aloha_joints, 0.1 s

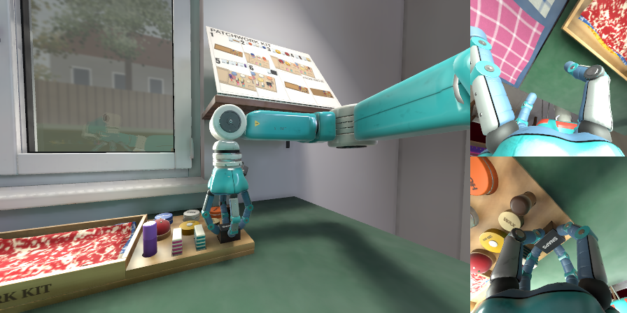R joints 73 62 -64 115 -93 91 85, 425 -234 828, 0 -2 -100, -96 28 -1, 24, tips 0 -17 122, 25 0 123, 0 20 123, -24 0 123. L joints 88 67 -58 108 -77 102 35, 441 250 968, 0 1 -100, 88 -47 0, 67, tips 0 40 124, 96 0 109, 0 -40 123, -96 0 109. Torso joints 328. Base. Head -36 2. Camera 152 -53 987, 81 -59 -4, -59 -81 0
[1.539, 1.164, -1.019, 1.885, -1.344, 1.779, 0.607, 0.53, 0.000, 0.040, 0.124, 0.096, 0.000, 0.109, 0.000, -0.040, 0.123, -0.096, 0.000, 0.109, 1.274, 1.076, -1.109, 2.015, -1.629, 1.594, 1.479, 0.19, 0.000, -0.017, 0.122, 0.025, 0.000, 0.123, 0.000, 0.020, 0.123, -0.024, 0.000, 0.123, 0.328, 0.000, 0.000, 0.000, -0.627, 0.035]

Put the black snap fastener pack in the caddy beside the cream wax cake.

[1.539, 1.164, -1.019, 1.885, -1.344, 1.779, 0.607, 0.53, 0.000, 0.040, 0.124, 0.096, 0.000, 0.109, 0.000, -0.040, 0.123, -0.096, 0.000, 0.108, 1.271, 1.073, -1.112, 2.014, -1.634, 1.591, 1.479, 0.07, 0.000, 0.001, 0.112, -0.003, 0.000, 0.108, 0.000, -0.007, 0.106, 0.005, 0.000, 0.107, 0.328, 0.000, 0.000, 0.000, -0.627, 0.035]
